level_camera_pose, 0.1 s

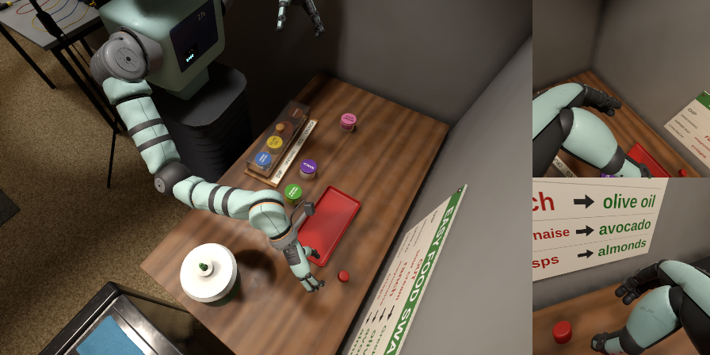R 98 666 145, 60 80 1, 2 0 -100, 49, tips 13 9 105, 17 70 105, 3 70 105. L 60 326 557, 16 51 -85, -88 -32 -36, 81, tips 13 10 103, 18 -89 104, 3 -89 105. Camera 778, -3 86 52, 100 4 0
R525667286560580501502500400049t500500500i500500500m500500500 L515581389516551415412468464081t500500500i500500500m500500500

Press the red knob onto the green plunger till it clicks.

R533674286561579501502500400049
